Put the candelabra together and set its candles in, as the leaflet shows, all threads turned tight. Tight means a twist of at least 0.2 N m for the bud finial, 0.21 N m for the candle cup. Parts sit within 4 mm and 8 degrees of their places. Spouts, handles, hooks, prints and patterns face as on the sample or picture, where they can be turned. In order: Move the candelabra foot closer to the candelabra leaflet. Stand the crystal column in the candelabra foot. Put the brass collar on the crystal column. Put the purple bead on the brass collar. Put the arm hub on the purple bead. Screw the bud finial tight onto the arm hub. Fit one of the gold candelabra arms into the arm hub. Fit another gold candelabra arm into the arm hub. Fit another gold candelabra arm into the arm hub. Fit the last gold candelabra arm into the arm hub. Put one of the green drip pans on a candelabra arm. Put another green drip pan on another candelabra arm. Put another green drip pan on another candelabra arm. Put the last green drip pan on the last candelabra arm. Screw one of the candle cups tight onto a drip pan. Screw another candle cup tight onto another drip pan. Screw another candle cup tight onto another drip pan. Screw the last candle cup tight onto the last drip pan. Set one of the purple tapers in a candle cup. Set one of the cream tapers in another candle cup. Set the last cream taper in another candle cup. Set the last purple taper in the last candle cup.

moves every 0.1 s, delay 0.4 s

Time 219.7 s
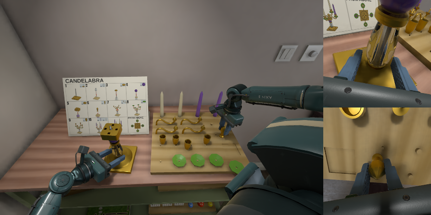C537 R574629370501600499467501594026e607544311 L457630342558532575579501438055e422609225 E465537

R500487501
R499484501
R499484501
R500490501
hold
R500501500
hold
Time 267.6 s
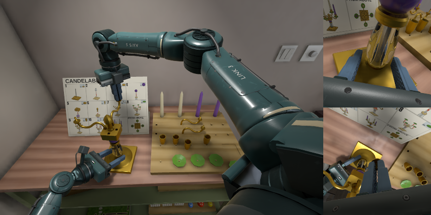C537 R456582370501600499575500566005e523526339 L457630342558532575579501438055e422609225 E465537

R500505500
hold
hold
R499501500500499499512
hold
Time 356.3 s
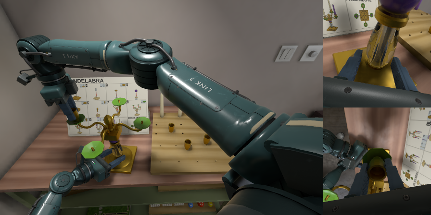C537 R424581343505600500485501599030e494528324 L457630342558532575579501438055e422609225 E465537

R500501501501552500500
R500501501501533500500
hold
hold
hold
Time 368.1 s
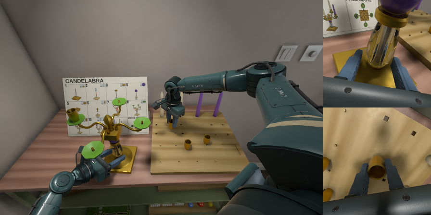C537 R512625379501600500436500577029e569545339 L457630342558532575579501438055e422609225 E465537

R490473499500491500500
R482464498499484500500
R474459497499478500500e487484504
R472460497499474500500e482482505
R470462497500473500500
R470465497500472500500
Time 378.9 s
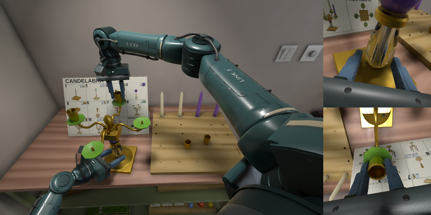C537 R456580371501600497401500488029e523529340 L457630342558532575579501438055e422609225 E465537

R500501501501562498500
R499501500501562497500
R499501501500561498500
R500502501500561498500e500495499
R500501500500561498500
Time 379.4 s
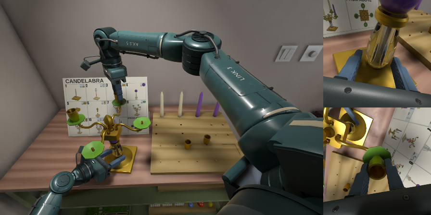C537 R456580371501600496454504589029e523527339 L457630342558532575579501438055e422609225 E465537

R499501500501561498500
R499501500501561498500
R499502501500561498500
R499502501500561498500e499494498
R499502501500561498500
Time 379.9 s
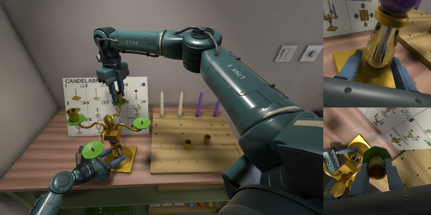C537 R456580370501600496560503580029e523525339 L457630342558532575579501438055e422609225 E465537

R499501501501561498500
R499501501500562498500
R499502501500562498500
R499502501500561498500
R500501501501561498500e498492498
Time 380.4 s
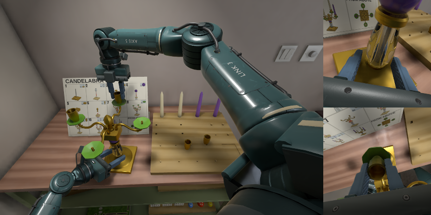C537 R456580370500600496598499482029e522523338 L457630342558532575579501438055e422609225 E465537

R500501501501561498500
R499502501500557498500
R499502501500536498500
R499502501501514499500
hold
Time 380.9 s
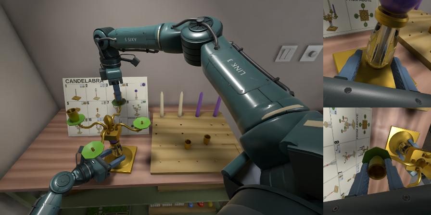C537 R456580370500600497526497404029e522520337 L457630342558532575579501438055e422609225 E465537

hold
R500502501501499500513
hold
hold
R500500501500500500500
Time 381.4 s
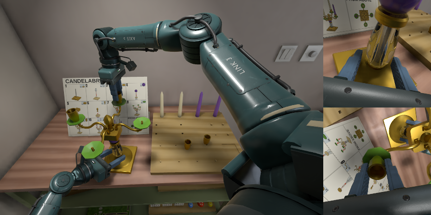C537 R456580370500600497483497402029e521518336 L457630342558532575579501438055e422609225 E465537

R500500501500497500500
R499500501500478501500
R499501500500457502500
R500501500500446502500
R500500500500444501500
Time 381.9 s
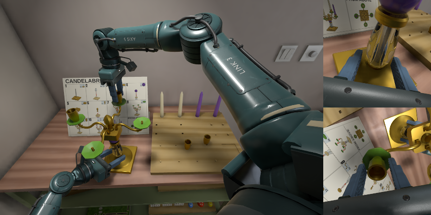C537 R456581370501600497484497401042e521518336 L457630342558532575579501438055e422609225 E465537

R500500500500445501500
R500501501500445502500e501503501
R501501501500445502500
R501500501500444502500
R500500500500444502500
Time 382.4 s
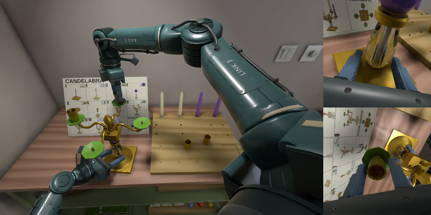C537 R456581370500600497561497421042e522521337 L457630342558532575579501438055e422609225 E465537

R500501500500445502500
R500501501500445502500
R500501501500444502500
R500500501501444502500
R500501500501444502500
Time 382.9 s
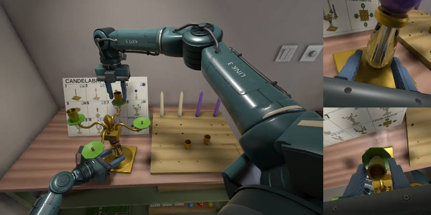C537 R456580370500600496600500510042e522523338 L457630342558532575579501438055e422609225 E465537

R500501501500445501500e499500499
R500500501500445501500
R499500501500445502500
R500501501500444502500
R500501501500444501500
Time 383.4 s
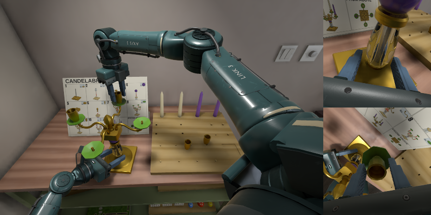C537 R456581370500600497544503590042e523525339 L457630342558532575579501438055e422609225 E465537

R499500501500448501460
R499501501500467501460
R500501500500487501462
hold
R500501500500504500500
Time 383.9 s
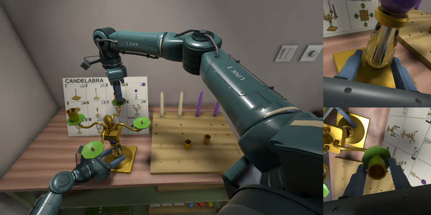C537 R456581370501600497448503585042e523527339 L457630342558532575579501438055e422609225 E465537

R500501500499523499500
R500501500499543499500
R499500500500553498500
R499500500500555498500e499494498
R499501500500556499500
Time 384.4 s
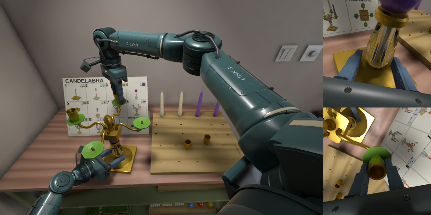C537 R456581371501600497436502577030e523527339 L457630342558532575579501438055e422609225 E465537

R500501500500556499500
R500501501500556498500
R499501501500555498500
R499501501500555498500
R500501501501556498500
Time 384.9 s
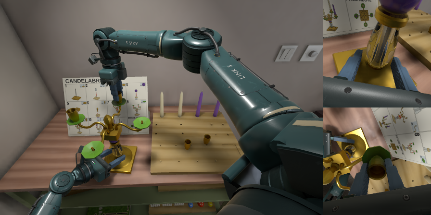C537 R456580370501600497527503596030e523525339 L457630342558532575579501438055e422609225 E465537

R499501501501556498500
R499501501501555498500e500493498
R499501502501556498500
R500501502501556498500
R500501502501555498500
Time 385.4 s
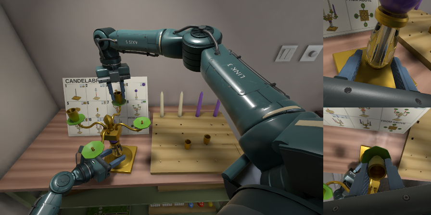C537 R456580370501600496596501528030e522524339 L457630342558532575579501438055e422609225 E465537

R500501502501555498500
R499501502501556498500
R499501502501556497500
R499501502501556497500e496492496
R500501502501552498500
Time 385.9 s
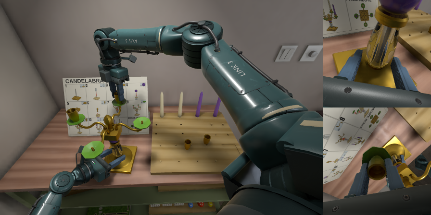C537 R456581370500600496575497434030e522522338 L457630342558532575579501438055e422609225 E465537

R500501501501533499500
hold
hold
hold
R500501501501500500513
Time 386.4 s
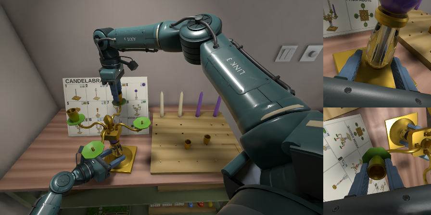C537 R456581370500600497488497401030e521519337 L457630342558532575579501438055e422609225 E465537

hold
hold
hold
R500501501500488500500
R500501500500467501500
R500501500500451501500
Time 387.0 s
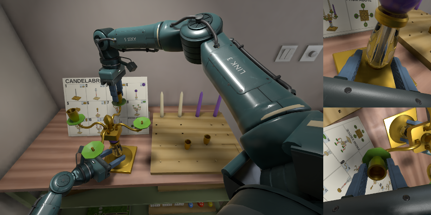C537 R456581370500600497483497401036e521518337 L457630342558532575579501438055e422609225 E465537

R500500500500445501500
R499500500500445501500
R500500500500445502500
R500501501500444502500
R501501501500444502500
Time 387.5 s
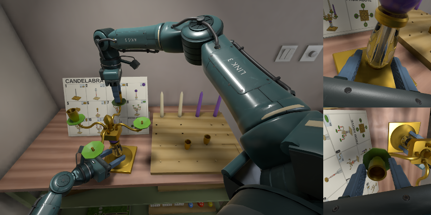C537 R456581370500600497524497403043e522520337 L457630342558532575579501438055e422609225 E465537

R500501500500444502500e500502501
R500501500500445502500
R500500501500444501500
R500500501500445501500
R500500501500445502500
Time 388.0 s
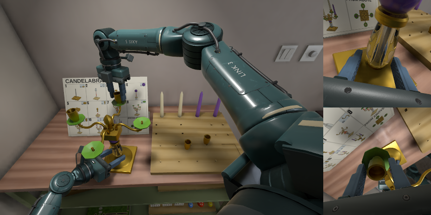C537 R456581370500600497592499460043e523523338 L457630342558532575579501438055e422609225 E465537

R500501501500444502500
R500501501500444502500
R500501501500445502500
R500500501500445502500
R500501501500445502500
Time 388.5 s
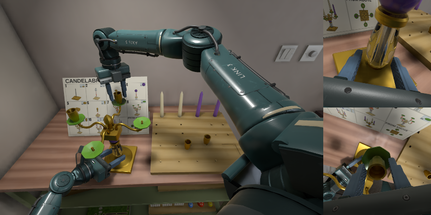C537 R456581370501600497576502564043e523524339 L457630342558532575579501438055e422609225 E465537

R499501500500445502500e500500500
R500501501500444501500
R499500501500456501460
R500501501500478501460
R500500500500494500461
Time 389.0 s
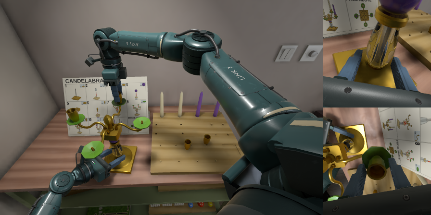C537 R456581370501600497485503599043e523527339 L457630342558532575579501438055e422609225 E465537

hold
hold
hold
R500500501500512500500
R500500500500534499500
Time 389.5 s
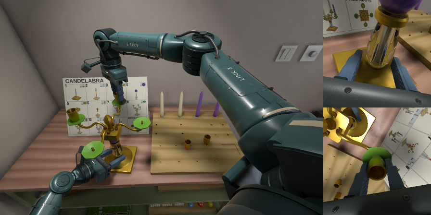C537 R456581371501600497432503573030e523527339 L457630342558532575579501438055e422609225 E465537

R500500500500549499500
R499500500500554499500
R500501501500555498500
R500500501500556498500
R500500501500556498500e501494498
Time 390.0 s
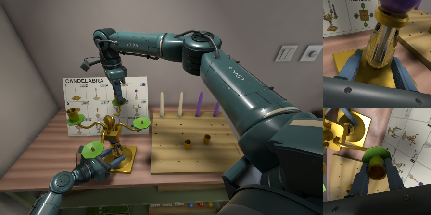C537 R456581370501600497459503591030e523527339 L457630342558532575579501438055e422609225 E465537

R499500501500556499500
R499500501500556498500
R500500501500555498500
R500500501500555498500
R500500501500556498500
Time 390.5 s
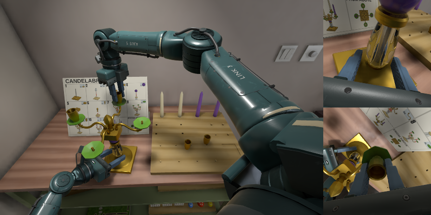C537 R456581370501600496555503584030e523526339 L457630342558532575579501438055e422609225 E465537

R499500501501556498500
R499500501501556498500e499493498
R499500502500556498500
R500501502500556498500
R500500502501555498500
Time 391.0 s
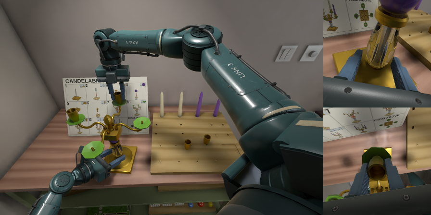C537 R456581370500600496600499498030e523524338 L457630342558532575579501438055e422609225 E465537

R500500502501555498500
R500500502500555498500
R500501502500555498500e497493497
R500500501501543498500
R500500501501522499500
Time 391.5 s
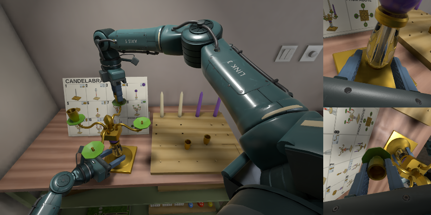C537 R456581370500600496559497419030e522521338 L457630342558532575579501438055e422609225 E465537

hold
hold
R500501501500500500513
hold
hold
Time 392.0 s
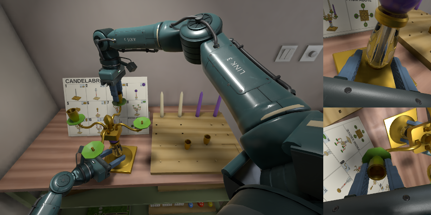C537 R456581370500600497483497401030e521518337 L457630342558532575579501438055e422609225 E465537

hold
R499500500500496500500
R499500500500477501500
R499501500500457501500
R500501501500447501500
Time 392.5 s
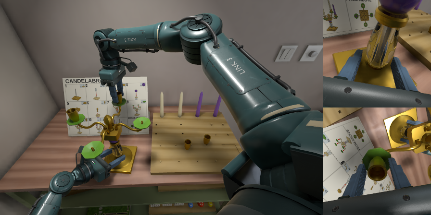C537 R456581370500600497483497401043e521519337 L457630342558532575579501438055e422609225 E465537

R500500500500445502500
R501500500500445502500
R501501500500445502500
R500501500500444502500
R500500501500444502500
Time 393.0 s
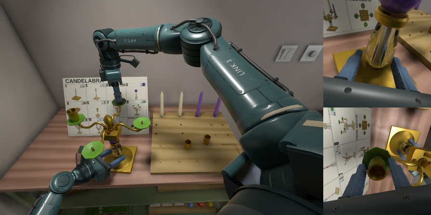C537 R456581370500600497544497410043e521520337 L457630342558532575579501438055e422609225 E465537

R500501501500444502500e500501500
R500501501500445502500
R500500500501444502500
R500500501501445502500
R500500501500444501500
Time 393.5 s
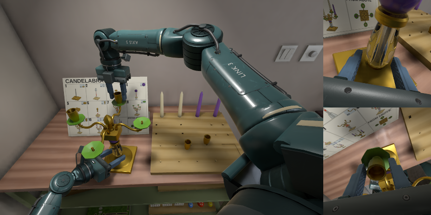C537 R456581370500600496599499489043e523523338 L457630342558532575579501438055e422609225 E465537

R500501501500444501500
R499501500500444502500
R500501501500445502500
R500500501500445502500
R500501501500445502500
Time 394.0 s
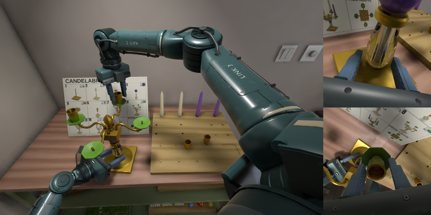C537 R456581370501600497561502579043e523525339 L457630342558532575579501438055e422609225 E465537

R500501501500445501500
R500501501500448501460
R499500500500467501460
R500500501500487501461
hold
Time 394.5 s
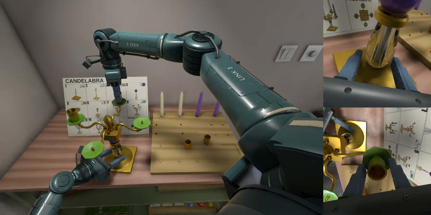C537 R456581370501600497466503594043e523527339 L457630342558532575579501438055e422609225 E465537

R500500501500504500500
R500500500500523499500e499495499
R500500500500543498500
R500500500500553498500
R500501500500555498500
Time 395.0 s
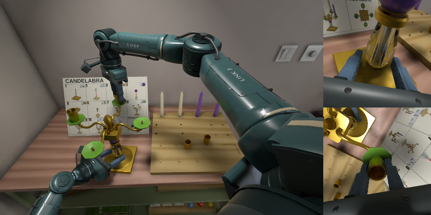C537 R456581370501600497432503573029e523528340 L457630342558532575579501438055e422609225 E465537

R499501501500554499500
R499501501500555499500
R500500500500555498500
R500500500500555498500e500493499
R499501501500555498500
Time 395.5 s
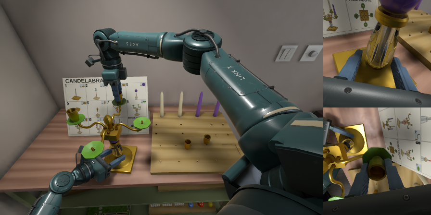C537 R456581370501600497507503600029e523526339 L457630342558532575579501438055e422609225 E465537

R499501501500555498500
R499501501500554498500
R500501501501555498500
R500501501501555498500
R500501501501555498500
